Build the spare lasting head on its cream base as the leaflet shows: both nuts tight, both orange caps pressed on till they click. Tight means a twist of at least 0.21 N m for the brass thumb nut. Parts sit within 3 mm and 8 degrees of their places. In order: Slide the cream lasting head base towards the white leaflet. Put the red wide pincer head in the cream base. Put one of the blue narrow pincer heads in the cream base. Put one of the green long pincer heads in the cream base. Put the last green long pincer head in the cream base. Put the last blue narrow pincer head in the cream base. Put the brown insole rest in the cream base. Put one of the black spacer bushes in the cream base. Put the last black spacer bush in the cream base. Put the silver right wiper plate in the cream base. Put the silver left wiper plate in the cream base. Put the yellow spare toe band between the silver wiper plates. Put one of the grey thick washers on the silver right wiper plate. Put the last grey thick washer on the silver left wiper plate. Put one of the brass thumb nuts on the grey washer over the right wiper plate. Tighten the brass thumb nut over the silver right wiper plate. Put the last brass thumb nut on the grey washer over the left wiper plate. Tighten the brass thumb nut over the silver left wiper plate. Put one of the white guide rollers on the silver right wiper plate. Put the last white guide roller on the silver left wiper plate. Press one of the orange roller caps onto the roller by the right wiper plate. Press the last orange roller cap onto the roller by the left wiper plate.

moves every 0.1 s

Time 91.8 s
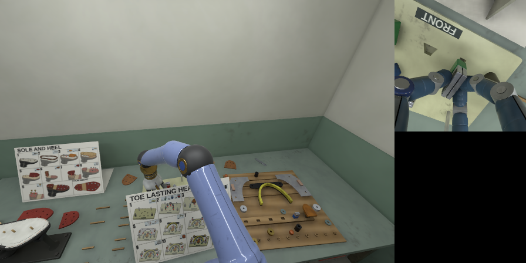C533 R450680375502600500401502486006t500480646i504504645m493504644e501576328

R495511497
hold
hold
hold
hold
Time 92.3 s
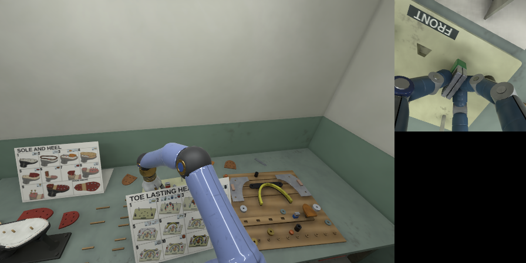C533 R448683374502600500401502484006t500480646i504504645m493504644e499578328

hold
R500500499499498500500
R499501499499496500500
R499503500
R499504500
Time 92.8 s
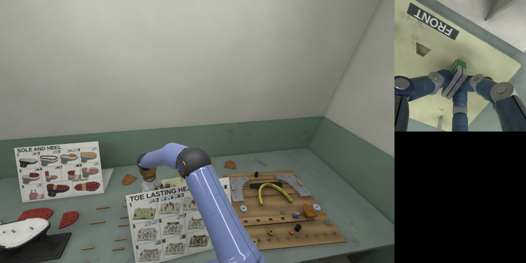C533 R448684374502600499402501481006t500480646i504504645m493504644e499579329

R500505499
R500505499
R500505500
R500505500
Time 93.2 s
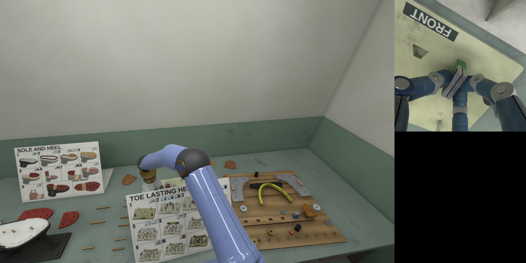C533 R448686374502600499402501481006t500480646i504504645m493504644e499580329

R500505500
R500505500
hold
R500499500
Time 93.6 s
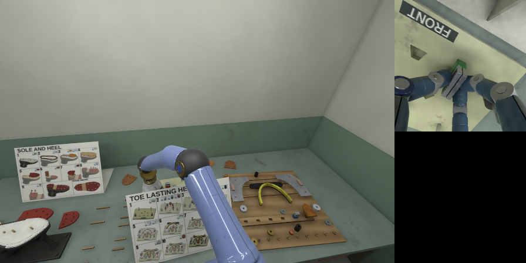C533 R447688374502600499402501481006t500480646i504504645m493504644e498581330

hold
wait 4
Ri485490489m514492491
R501500500t500507497i493495495m507496496
Rt500499500i500500501m501500500
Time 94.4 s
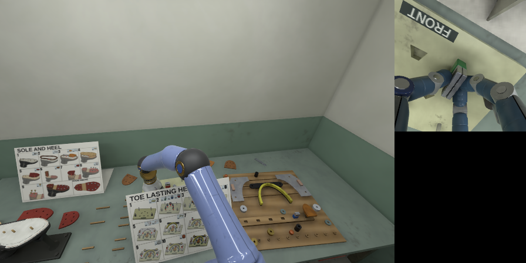C533 R448688374502600499402501481006t500480646i504504645m493504644e499581330

Ri501500500m499500500
Rt500499500i501501500m498501500
Rt500499499i501501499m498501499
Rt500497499i503501499m498501499
Rt500491500i514507500m490506501
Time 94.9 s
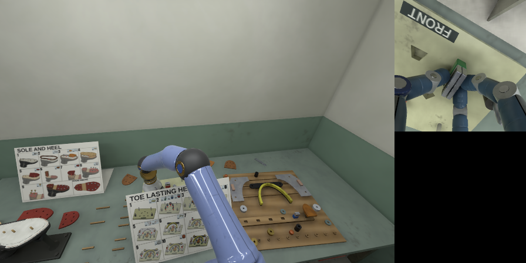C533 R448688374502600499402501481012t500478646i506505645m490505644e499581330

Rt500492501i517508501m489507502
Rt500496501i513507502m490506502
Rt500501500i507503501
R500494500t500503501m497502501
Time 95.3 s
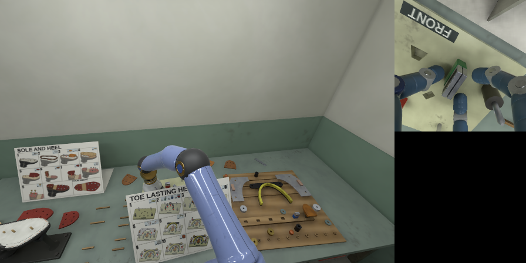C533 R448688374502600499402501481036t500471646i521513646m480512646e499581330

R500486500t500504500
R506477502500501501500
R514471507500503501500t500501500i501501500m498501500
R527473514500507500500t500498500i502501500m497501500
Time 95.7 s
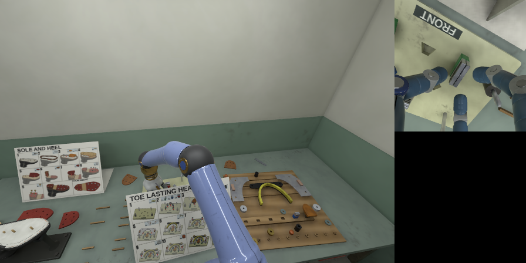C533 R450680375501600500402501483035t500474646i522513646m478513647e502576328

R539480521499510500500m498501500
R547488525499512500500
R550493526500513500500
R550496526500513500500
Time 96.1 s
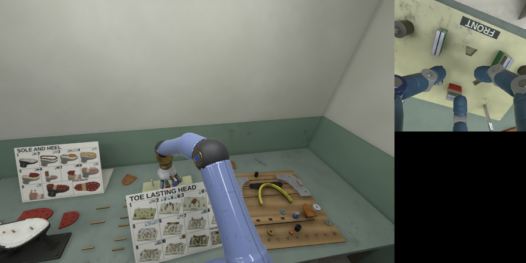C533 R465674383500600499400500496039t500472646i524514646m476514647e512571329

R550498526500513499500
R550499526500513499500
R550500526500513500500
R550500526500513500500
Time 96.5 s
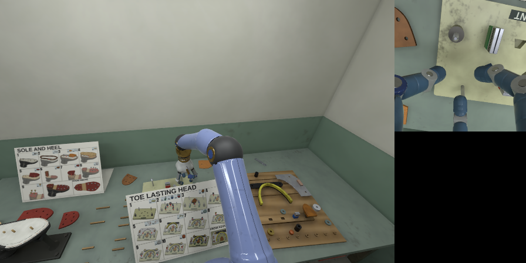C533 R489673395500600499402500517040t500472646i524514646m476514647e522572332

R550500526500513500500
R550500526500513500500
R551500525501513500500
R552500523501513500500
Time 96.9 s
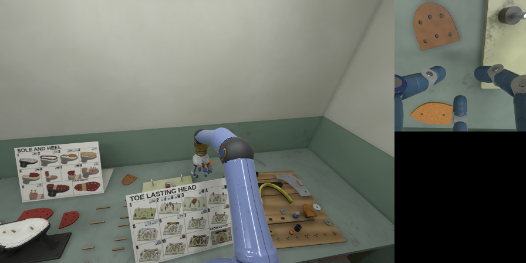C533 R510673406500600499406500535040t500472646i524514646m476514647e531576336

R552500519501514499500
R554500514500514499500
R555500508500515500500
R556500502501515500500
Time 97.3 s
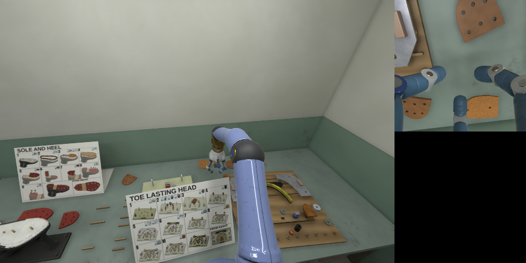C533 R532673412500600499416500554040t500472646i524514646m476514647e540580338

R555499496501515500500
R554499489500515500500
R552500483500515500500
R551500477500515499500
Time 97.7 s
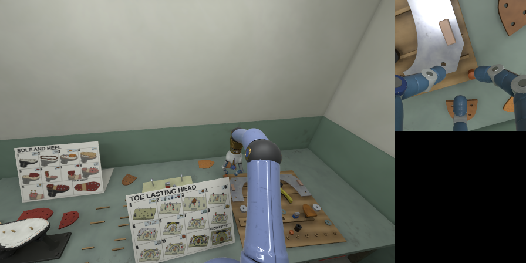C533 R555673408499600500429500571040t500472646i524514646m476514647e550576334

R549499472500514499500
R546499469500513500500
R545499466500513500500
R545500465500513500500
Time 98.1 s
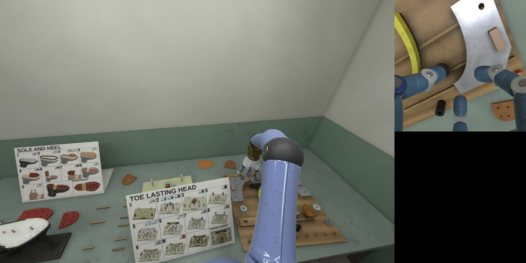C533 R575673396500600501445499583040t500472646i524514646m476514647e558569327

R543500465499513500500
R543500465499513500500
R544499465500513500500
R544500465500512500500
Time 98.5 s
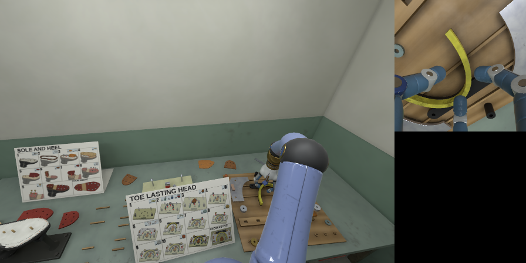C533 R590673383499600500459499591040t500472646i524514646m476514647e565564319

R543500466499512500500
R542501466499512500500
R539502468500512500500
R537504470500511499500
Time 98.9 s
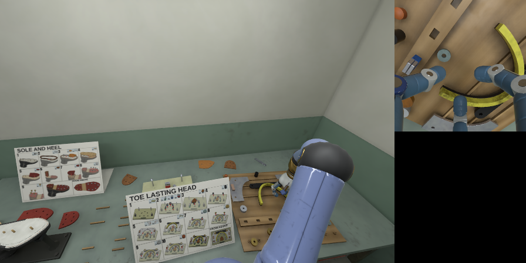C533 R610674367499600501478499597040t500472646i524514646m476514647e573563313

R535506472500510499500
R529510477500508500500
R520513484500506500500
R510511492
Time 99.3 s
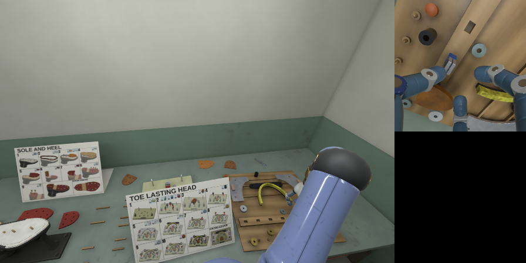C533 R621677358499600501489499599040t500472646i524514646m476514647e578565310

R504505497
hold
R500499500500501500500
hold
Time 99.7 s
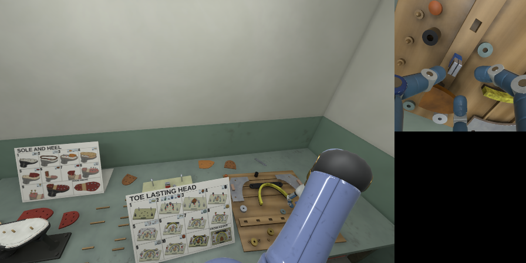C533 R623679356500600501490499600040t500472646i524514646m476514647e579565310

hold
R499505500
R498514500499501500500
R499520499
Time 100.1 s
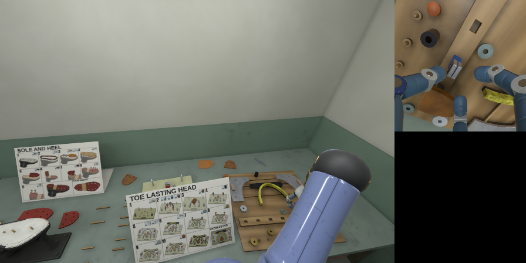C533 R623680357500600501491499600040t500472646i524514646m476514647e580567311

R500520500
R500514499
hold
hold
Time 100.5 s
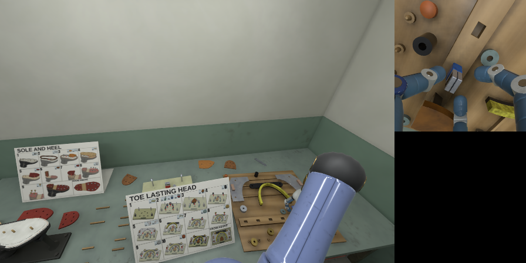C533 R623687356500600500492500600040t500472646i524514646m476514647e581570313

hold
Rt500505500i496498500m504497500
hold
Rt500505500m504497500
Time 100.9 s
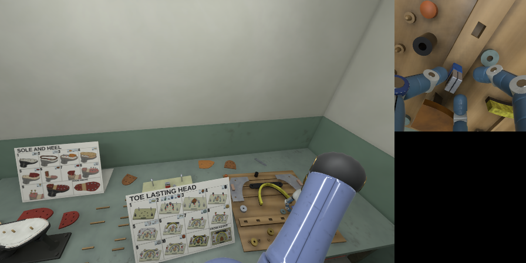C533 R623687356500600500492500600034t500475646i522513646m479512647e581570313

Rt500505500i496498500m505497500
Rt500505500
Rt500505500i497498500m505498500
Rt500499500i496498500m505498500
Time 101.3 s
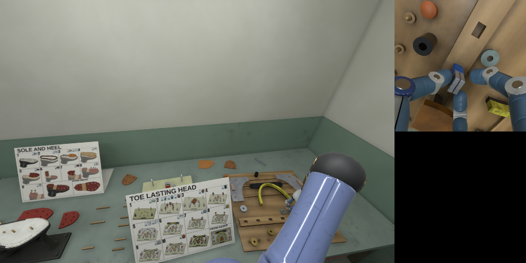C533 R623687356500600500492500600024t500481647i518511646m483510647e581570313

Rt500498500i496498500m505497500
Rt500498500i496498500m505497500
Ri496498500m505497500
Ri496498500m504497500
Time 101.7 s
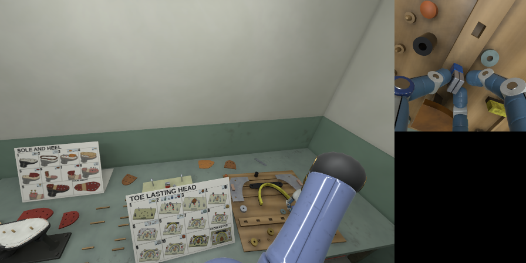C533 R623687356500600500492500600018t500479647i514508646m489507647e581570313

Ri496498500
Ri496497500
Rt500502499i499499499m503498498
Rt500508497i493495495m510494494
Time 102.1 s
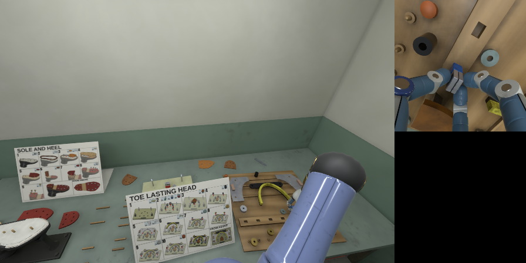C533 R623687356500600500492500600013t500479647i510506647m491506647e581570313

Rt500514493i486492490m517490488
Rt500517492i483490488m518488487
Ri485491490m515489489
hold
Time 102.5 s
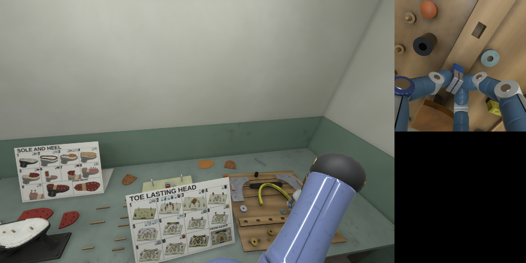C533 R623687356500600500492500600006t500481646i507504644m495504645e581570313

R500494501
R500486501
R497477502500499500500
R492471503500498500500
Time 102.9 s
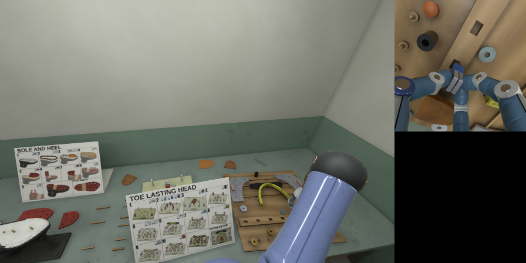C533 R622682357500600500492500600006t500481646i507504644m495504645e579567312

R481468506500497500500
R468467510500494500500
R458469515500492500500
R454473516499492500500m514488489
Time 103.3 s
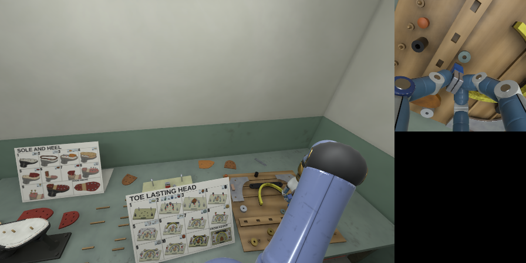C533 R611669361500600501484499599006t500481646i507504644m495504645e571558309

R453476516499492500500
R453478516499491500500
R452479517499491501500
R451479517500491501500
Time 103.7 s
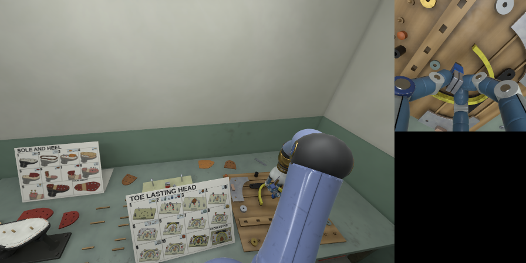C533 R591660367501600500472501596006t500481646i506504644m495504645e560552307

R451479517500491501500
R451480517500491500500
R452481516499491500500t500516492m513488489
R451482516499491501500
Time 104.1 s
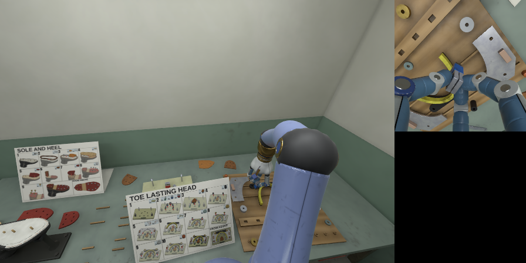C533 R571652374501600499460501592006t500481646i506504644m495504645e551549306

R450483515500491501500
R449486515500491500500t500515493m516490488
R448490514500490500500
R447494513500490500500
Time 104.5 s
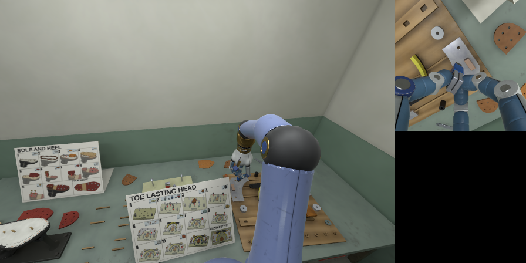C533 R549646381501600499448501585006t500481646i506504644m495504645e544548308

R447497512500491501500
R446500510500491501500
R446503509500490500500
R446507507500490500500
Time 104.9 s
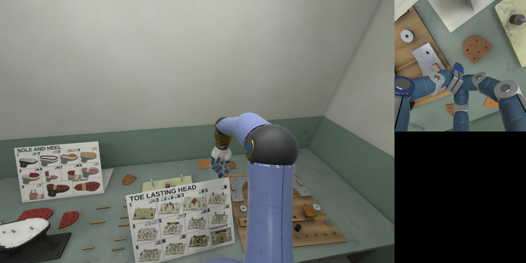C533 R527646385501600499437501577006t500481646i506504644m495504645e537550312

R447510506500491500500
R448513505500491500500m516489488
R448516504500491501500e484514517
R449518504500491501500
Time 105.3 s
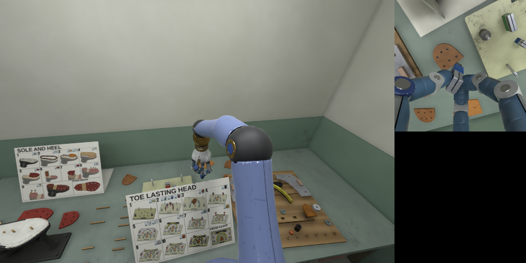C533 R505651387502600499427502568006t500481646i506504644m495504645e529556318

R449519503500491500500
R449519502500491500500
R449520502501491500500
R449520503501491501500
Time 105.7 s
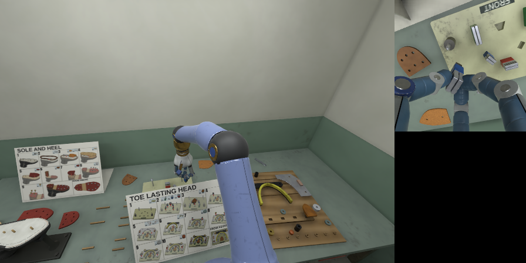C533 R484660389502600498419503558006t500481646i506504644m496504645e519564325

R451520503501492501500
R453521502500492500500
R455522502500492500500
R458523502501492501500
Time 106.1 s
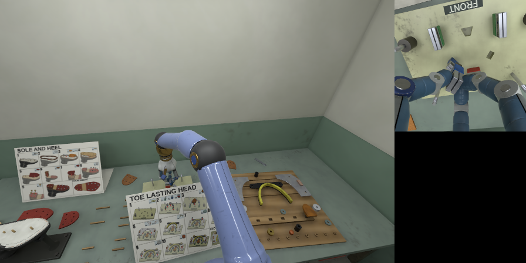C533 R464668390502600498413503549006t500481646i506504644m496504645e508575330

R463524502501493501500
R469526502501495500500
R476526501500496500500
R486523501
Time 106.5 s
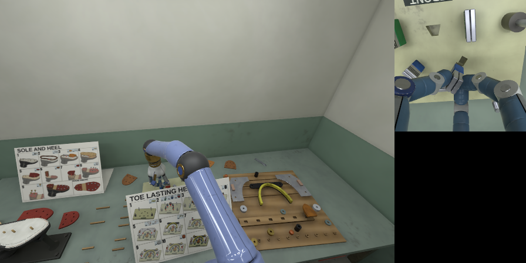C533 R451679390503600498409503541006t500481646i506504644m496504645e498588333

R494515500501499501500
R498507500
R500501500
hold
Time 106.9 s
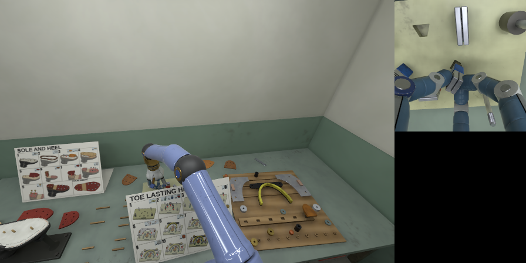C533 R449683390502600499409502540006t500481646i506504644m496504645e497591333

hold
hold
hold
R501500501499500500500
R501501501498501500500
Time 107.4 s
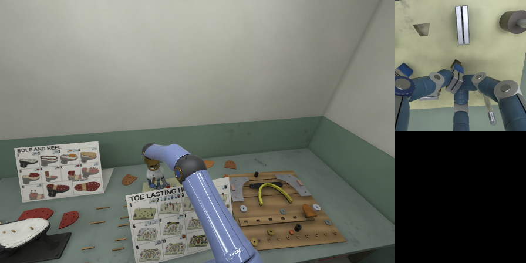C533 R449683391502600499409502540006t500481646i506504644m496504645e497591334

R501504501
R501505500
R500505500
R500505500
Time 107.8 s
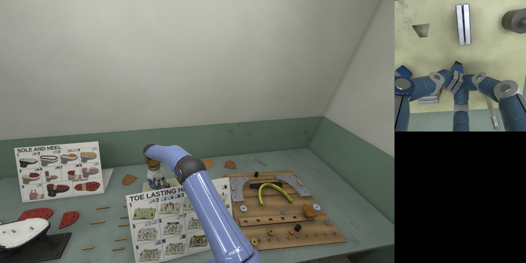C533 R449685391502600498409503541006t500481646i506504644m496504645e497593334

R500505500
R500505499
R500505499
R500505500
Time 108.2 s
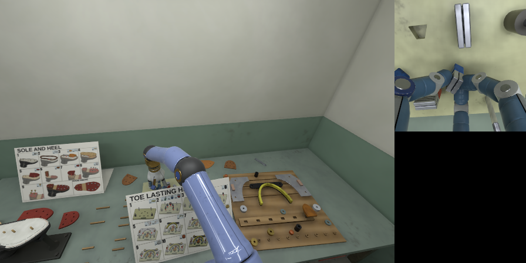C533 R449688391502600497409503541006t500481646i506504644m496504645e496594335

hold
R500499500
hold
hold
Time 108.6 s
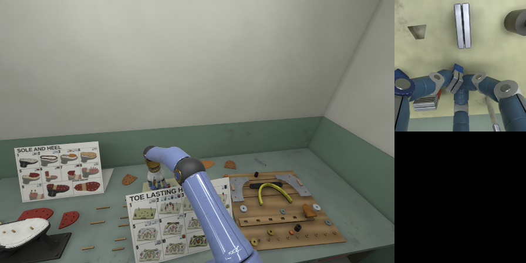C533 R449688391502600497409503541006t500481646i506504644m496504645e496594335

hold
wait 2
R501500500t500511495i490494493m511492492
Rt500503499i497498498m503498498
Rt500499500i501500500m499500500
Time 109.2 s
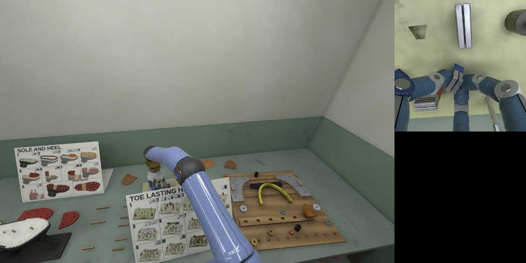C533 R449688391502600498409503541007t500480646i507505644m495505645e496594335

Rt500499500i501501500m499501500
Rt500498500i501501500m498501500
Rt500498500i502501500m498501500
Rt500494499i508504500m492504500
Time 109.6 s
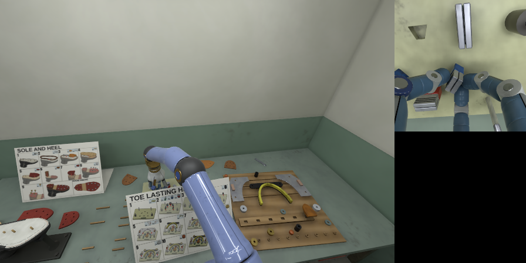C533 R449688391502600498409503541013t500477646i509506644m493506645e496594335

Rt500492500i511506502m486507501
Rt500495500i511506502m487506501
Rt500499501
R500498500t500503500i504502501m495502501
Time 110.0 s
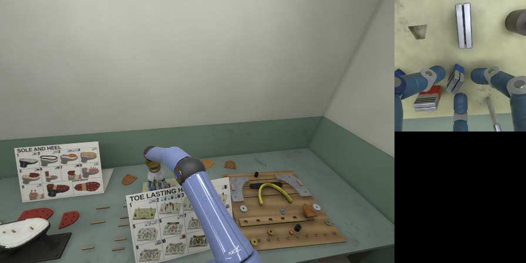C533 R449688391502600497409503541034t500472647i520512646m480512646e496594335

R500490500t500503500
R502480501i502501501
R510472502500501500500
R520468504500503500500t500497500i504502500m496502500
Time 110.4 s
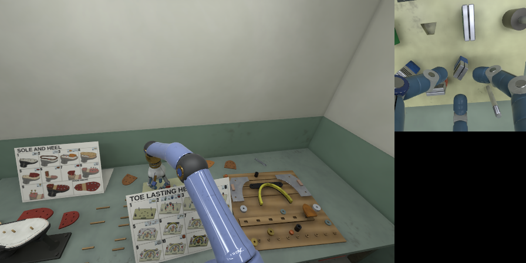C533 R452679391502600498409503542035t500474646i522513647m478513647e498590334

R535472507500505500500t500491500i508505500m492505500
R547480510500507500500t500486500i512507500m488507500
R554487512499508500500t500489500
R556492512499508499500
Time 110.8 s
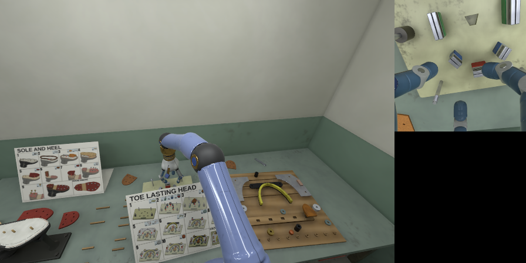C533 R471672396501600498414502551061t500461646i533519647m467519647e509579333

R555497512500508499500
R555499512500508500500
R556500512500509500500
R556499512500509500500
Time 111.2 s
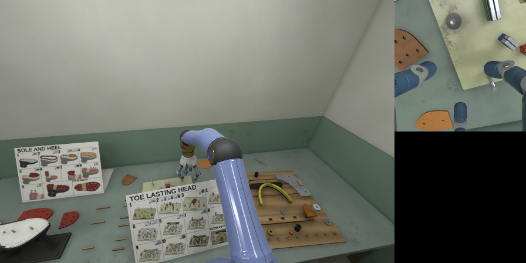C533 R491671400501600498420502560064t500460646i534520647m466520647e521575334

R556499512500508500500
R555500512500508500500
R556500512500508499500
R556500510500509499500
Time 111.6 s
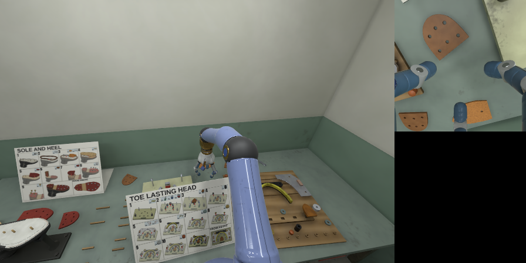C533 R518671406501600498429502570064t500460646i534520647m466520647e532574335

R556500507500509500500
R556500504500509500500
R557500501501509500500
R556500497501509500500
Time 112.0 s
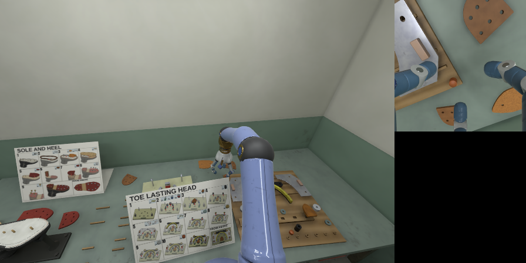C533 R541671407500600498438501579064t500460646i534520647m466520647e542574334

R556499492500509500500
R557499489500509499500
R555500485500509499500
R553500481500508500500
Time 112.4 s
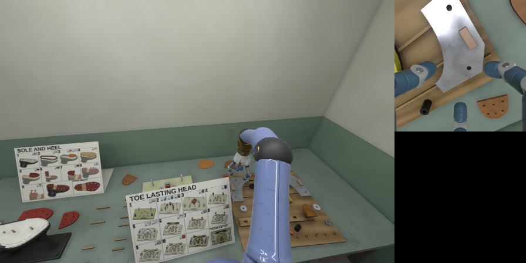C533 R564671402500600498449501586064t500460646i534520647m466520647e553572331

R552500477500508500500
R551499475500509500500
R549499472500509500500
R548500470500508499500
